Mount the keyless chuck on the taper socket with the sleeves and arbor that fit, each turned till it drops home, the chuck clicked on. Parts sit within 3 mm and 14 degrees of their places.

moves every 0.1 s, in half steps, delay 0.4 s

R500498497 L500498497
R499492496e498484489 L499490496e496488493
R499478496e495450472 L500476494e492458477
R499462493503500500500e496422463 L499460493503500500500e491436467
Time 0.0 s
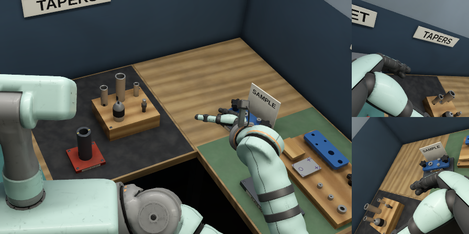C542 R538684452422525557562542566081t513490603i518589604m503590605e575710357 L409676478585540533544477413081t513510603i518411604m503411605e324695422

R500450492e497410465 L497450491e493426466
R500444494e501408475 L497444494e498428474
R500448500e505418485 L500448500e501436480
R499456501e505430487 L500456503e501444483
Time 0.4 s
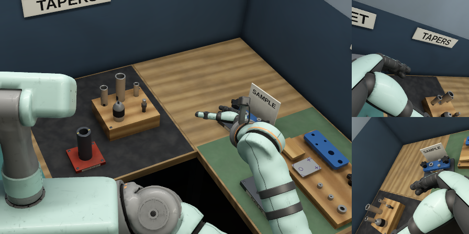C542 R538679452422525557562542567081t513490603i518589604m503590605e574701352 L409671477585540534544478413081t513510603i518411604m503411605e323687418

R500456500e503434489 L499458501e501446483
R500456500e503434492 L499458499e502446485
R499460499e504440493 L499460499e502452487
R499466499e504442493 L499466501e500454489
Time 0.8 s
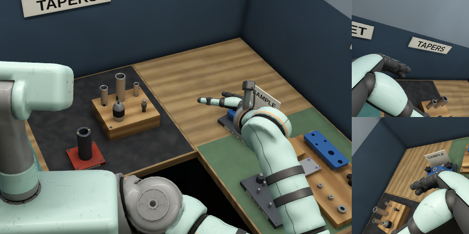C542 R538668452422524557562541567081t513490603i518589604m503590605e575682347 L409660477585539534544478413081t513510603i518411604m503411605e323672413

R499476501497500500500e503450494 L499478501497500500500e502462487
Re500468497 L499492501e499480493
Le501492499
hold
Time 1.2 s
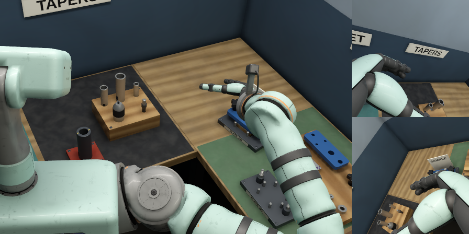C542 R538660452422524557562541567081t513490603i518589604m503590605e576669345 L409652477585539534544478413081t513510603i518411604m503411605e323661410

L499496499
hold
hold
Ri499500500m500493500
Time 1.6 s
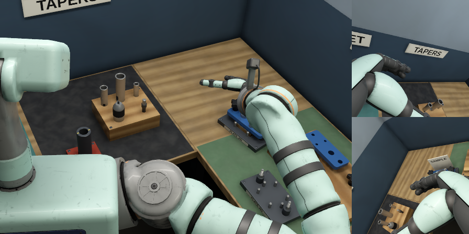C542 R538659452422525557562542566081t513490603i518589604m503590605e576665345 L409651478585540533544477413081t513510603i518411604m503411605e323658409

Ri497500500m500474495
Ri496500500m501455478
Ri496500500m502455461
Rm501472463
Rm500491478
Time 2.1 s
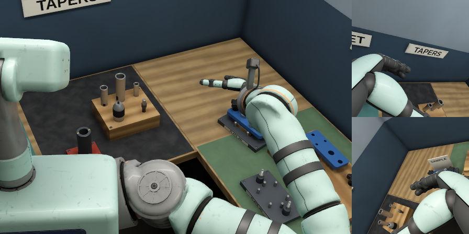C542 R538659452422525557562542566081t513490603i517589604m503581605e576665345 L409651478585540533544477413081t513510603i518411604m503411605e323658409

Rm501498492
Rm500499497
R496500501t500503501i500497501
R487508512t500508501i500491501e511510520 L493496498
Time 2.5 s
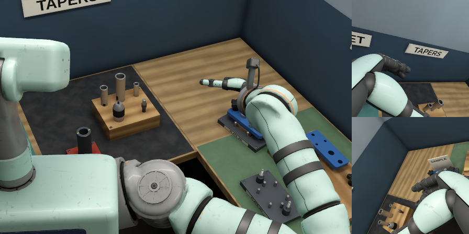C542 R538659452422525557562542566061t513490603i513588604m505537566e576665345 L409651478585540533544477413081t513510603i518411604m503411605e323658409

R477518522t500511501i500488501e516508532 L483496497
R476518525t500512501i500489500e511480523 L461498496
R487508515t500511500e503470509 L446496492
Rt500511500i500494499e500488500 L463496493
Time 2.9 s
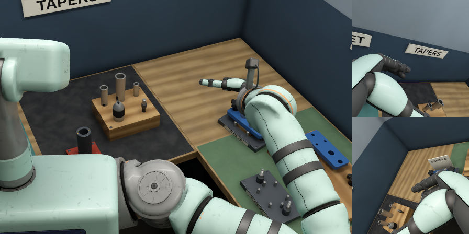C542 R537660454422525557562542566056t513492604i513584605m505536563e577665347 L408651477585540533544477413081t513510603i518411604m503411605e322658409

Rt500511500i500491500
Rt500506500i500492500m500500499 L500496497
Rt501524496i502475495m500500498
Rt500501500i500498500m501500500
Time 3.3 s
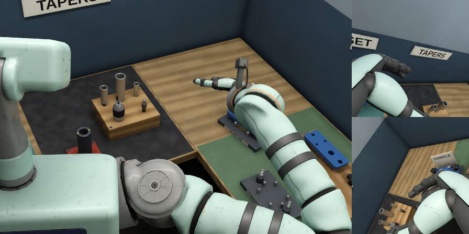C542 R533663457422525557562542566036t513506605i513573606m505536563e578662350 L400651477586540533544477413081t513510603i518411604m503411605e319658400

Rt500510498i500491498m501500500
R497494497t500491501i499511502m500500501 L497496497
Rt500494500 L497494497
hold
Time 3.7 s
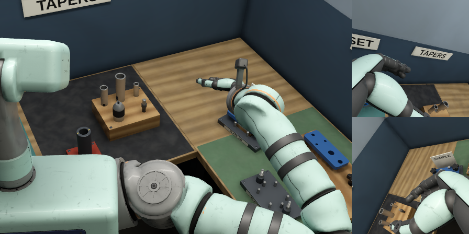C542 R534663457422525557562542566010t513522604i514554604m505536562e578662350 L400651477585540533544477413081t513510603i518411604m503411605e319658400

hold
R501496499
hold
R501498499
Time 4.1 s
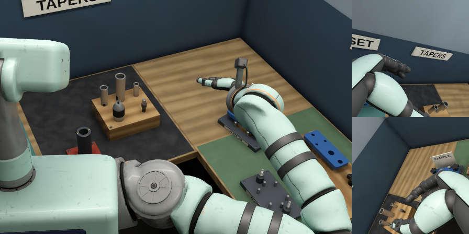C542 R533663457422525557562542566023t513515604i513564606m505536562e578662350 L400651476585540533544477413081t513510603i518411604m503411605e319657400

R508498500501502501500
R521500505503506503500e501522501
R535504511506508503500e503536503
R548510516505510506500e503546503
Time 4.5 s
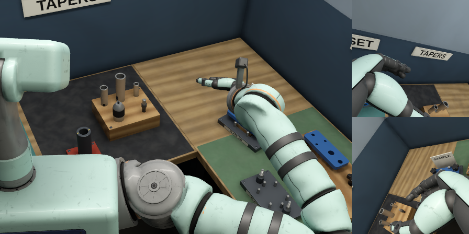C542 R534663457422525557562542566024t513514604i513565606m505536562e578662350 L400651477585540533544477413081t513510603i518411604m503411605e319658400

R560520520507514507500e500554506
R566532526507516510500e500566511 Le500500500
R568548532505516512500e496582523
R564564542504514513500e495588530
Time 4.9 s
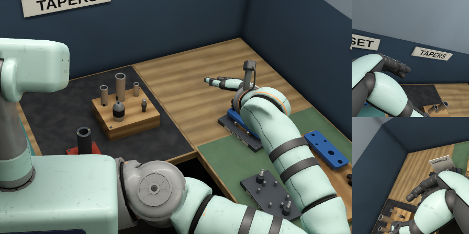C542 R541664460424521562564542564025t513514604i513565606m505536562e578669350 L400651477585540533544477413081t513510603i518411604m503411605e319657400

R552584553500512514500e491594544
R532606563497508514500e484604559
R502622578492502512500e476606574
R461632593488496511500e468602592
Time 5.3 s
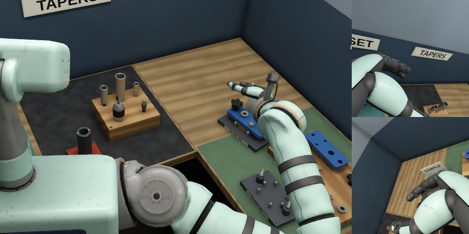C542 R556675468430511570567545559025t513514604i513565606m505536562e578687354 L400650476585540533544477413081t513510603i518411604m503411605e319657400

R418636606487488507500e459594612
R374632612486480500500e446586624
R342622609483474488500e426580635
R315602604482470475500e403570645
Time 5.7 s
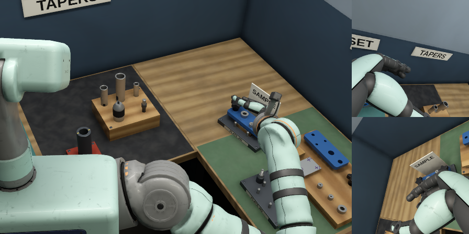C542 R557701485430507571562555556025t513514604i513565606m505536562e572710371 L400651476585540533545477413081t513510603i518411604m503411605e319657400

R286574596486464464500e387550652
R261542581490460457500e376524651
R256512561493460449500e361502644
R296494534489474444500e354488617
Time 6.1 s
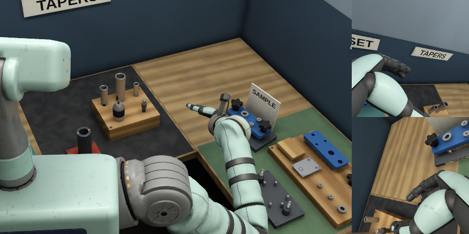C542 R523729509419520555555557561025t513514604i513565606m505536562e556728400 L400651477585540533545477414081t513510603i518411604m503411605e319657400

R365490514482500448500e363482582
R430490507479528454500e378478557
R473492506480550458500e391474541
R494484505489560461500e400472530
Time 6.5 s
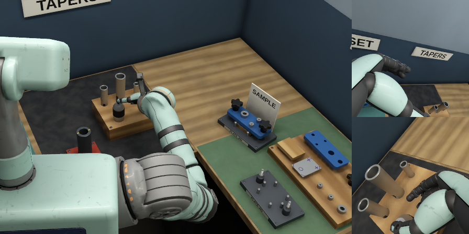C542 R474736523421553530555542572025t513514604i513565606m505536562e527730430 L400651477585540533545477414081t513510603i518411604m503411605e319657400

R501468499500560465500e410470521
R502458490507554466500e425472513
R500454486512548469500e437474509
R506460486514540476500e453478505
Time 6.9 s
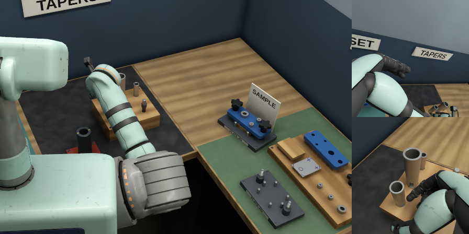C542 R465735525453578540585528545025t513514604i513565606m505536562e502725439 L400651476585540533544477413081t513510603i518411604m503411605e319657399

R512470489513532485500e470484503
R513480493510522490500
R510490496506512495500
hold
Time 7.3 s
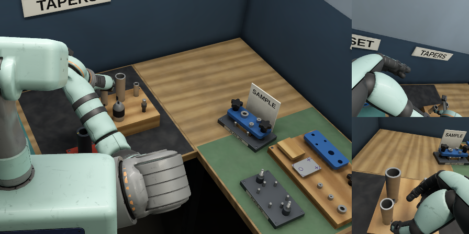C542 R465726523489581557599505512025t513514604i513565606m505536562e488720441 L399651477586540533544477413081t513510603i518411604m503411605e319657399

hold
hold
hold
hold
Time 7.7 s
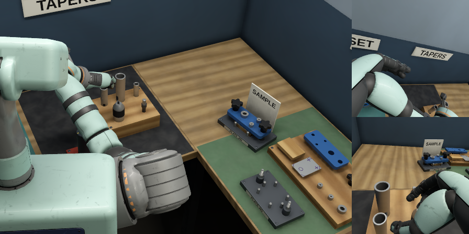C542 R467724523499578562600500502025t513514604i513565606m505536562e486718441 L400651477586540533544477413081t513510603i518411604m503411605e319657399

R503498497
R506498497
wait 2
R501498499
R501504501
R501512510
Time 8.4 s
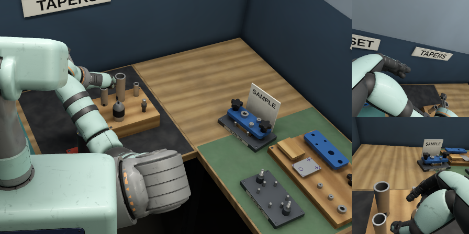C542 R468724523499578562600500502025t513514604i513565606m505536562e486719441 L400651477586540533544477413081t513510603i518411604m503411605e319657399

R501524518
R500532527
R500536530
R500534527
R501526521
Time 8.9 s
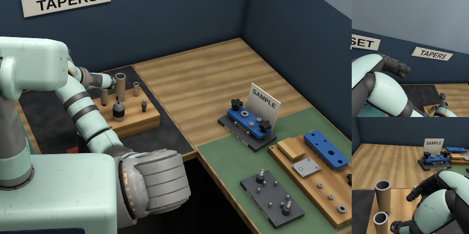C542 R467726525499579562600500502025t513514604i513565606m505536562e487718442 L400651477586540533544477413081t513510603i518411604m503411605e319657399

R501520516
R503512509
R503504503
R503500500
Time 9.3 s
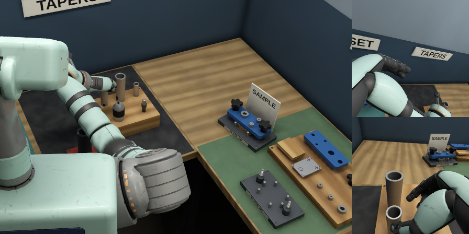C542 R467735531499579562600500501025t513514604i513565606m505536562e487714445 L400651477586540533544477413081t513510603i518411604m503411605e319657399

R501498499
hold
hold
Rt500503501i500496500
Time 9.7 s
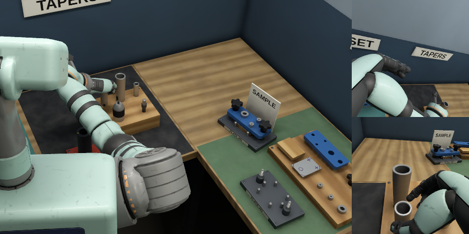C542 R467737534499578562600500502025t513514604i513565606m505536562e487713446 L400651477586540533544477413081t513510603i518411604m503411605e319657399

Rt500505501i500494500
Rt500505500
Rt500505500i500494500
Rt500505500i500494500
Ri500494500
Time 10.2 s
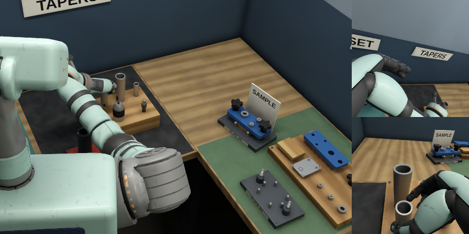C542 R467737534499578562600500502021t513515605i513562606m505536562e487713446 L400651477586540533544477413081t513510603i518411604m503411605e319657399

Rt500505500i500493500
Rt500501499i500497499
Rt500506498i500493498m500500499
Rt500512497i501489496m500500497
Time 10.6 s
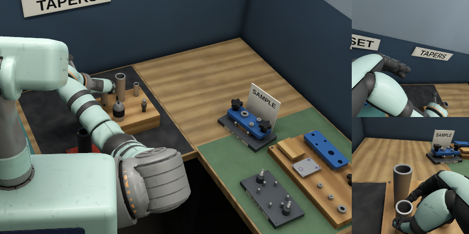C542 R467737534499579562600500502013t513521605i513556606m505536562e487713446 L400651477586540533544477413081t513510603i518411604m503411605e319657399

R503496497t501515496i502487496
R503490497m500500497
R503482497t501515496i502487495m500500497
R503464497
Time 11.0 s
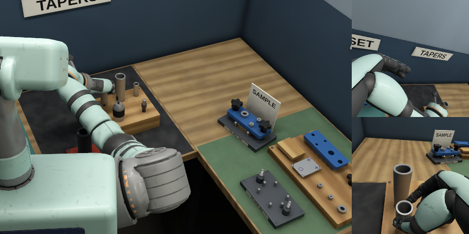C542 R467737534499579562600500502011t513521604i513553605m505536562e487713446 L400651477586540533544477413081t513510603i518411604m503411605e319657399

R503448497t502514496m500500497
R503436497i502487496e495482513
R502430496e495478515
R502442496m500500498e495480513
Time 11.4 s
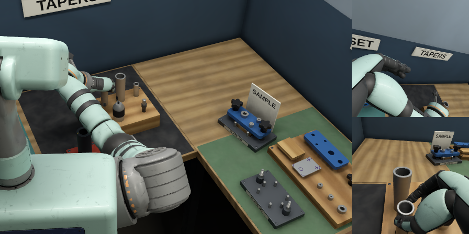C542 R467734534499579562600500502010t512522604i513553605m505537558e487712447 L400651477586540533544477413081t513510603i518411604m503411605e319657399

R501460499e495484510
R503478500e498490507
Rm500501498
hold
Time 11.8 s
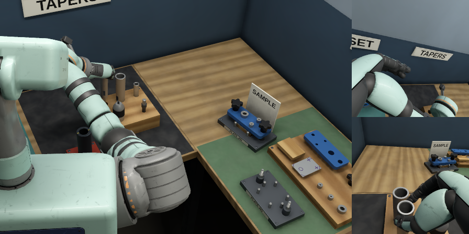C542 R467721533499579562600500502010t513523604i513553605m505537556e486709449 L400651477586540533544477413081t513510603i518411604m503411605e319657399

hold
R503496494
R502496493500498500500
R502494490500492500500
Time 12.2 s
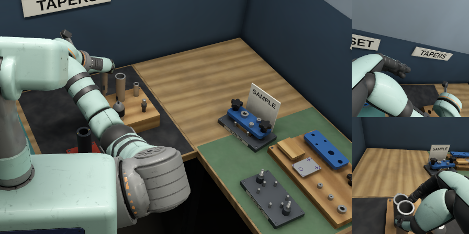C542 R467719534499579562600500502010t513523604i513554605m505537553e486708449 L400651477586540533544477413081t513510603i518411604m503411605e319657399

R502492485500484500500
R502490476500474500500
R501486469500464500500
R498484463501456501500e559536484
